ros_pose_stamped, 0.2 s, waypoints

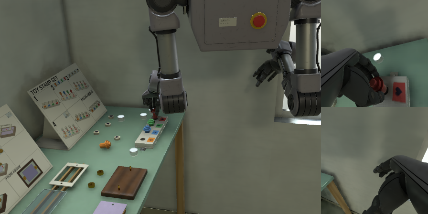R 361 -178 232, 10 57 -82, 98 -19 -1, 96, tips 15 -12 123, 26 105 124, 5 106 125, -16 106 122, -40 102 103. L 443 282 66, 1 0 -100, -94 -35 -1, 30, tips 15 -23 124, 22 -68 125, 5 -68 125, -12 -43 55, -28 -41 51. Base. Camera -1129 215 759, 92 2 -39, 1 -100 -4
right_pose: {position: {x: 0.3612, y: -0.1784, z: 0.2320}, orientation: {x: -0.736, y: -0.605, z: -0.230, w: 0.198}}
right_gripper: {position: 0.0960}
right_thumb: {thumb_x: 0.0150, thumb_y: -0.0120, thumb_z: 0.1231}
right_index: {index_x: 0.0259, index_y: 0.1054, index_z: 0.1244}
right_middle: {middle_x: 0.0050, middle_y: 0.1063, middle_z: 0.1253}
right_ring: {ring_x: -0.0161, ring_y: 0.1062, ring_z: 0.1217}
right_little: {little_x: -0.0397, little_y: 0.1020, little_z: 0.1032}
left_pose: {position: {x: 0.4427, y: 0.2818, z: 0.0662}, orientation: {x: -0.820, y: 0.572, z: -0.004, w: 0.005}}
left_gripper: {position: 0.0300}
left_thumb: {thumb_x: 0.0147, thumb_y: -0.0233, thumb_z: 0.1244}
left_index: {index_x: 0.0224, index_y: -0.0682, index_z: 0.1254}
left_middle: {middle_x: 0.0050, middle_y: -0.0684, middle_z: 0.1254}
left_ring: {ring_x: -0.0118, ring_y: -0.0430, ring_z: 0.0553}
left_little: {little_x: -0.0278, little_y: -0.0406, little_z: 0.0507}
base: {forward: 0.0000, left: 0.0000, turn_left: 0.000}

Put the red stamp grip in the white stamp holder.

left_pose: {position: {x: 0.4427, y: 0.2818, z: 0.0635}, orientation: {x: -0.820, y: 0.572, z: -0.004, w: 0.005}}
left_gripper: {position: 0.0152}
left_thumb: {thumb_x: 0.0165, thumb_y: -0.0390, thumb_z: 0.1205}
left_index: {index_x: 0.0214, index_y: -0.0608, index_z: 0.1236}
left_middle: {middle_x: 0.0050, middle_y: -0.0604, middle_z: 0.1225}
left_ring: {ring_x: -0.0116, ring_y: -0.0426, ring_z: 0.0556}
left_little: {little_x: -0.0277, little_y: -0.0407, little_z: 0.0507}
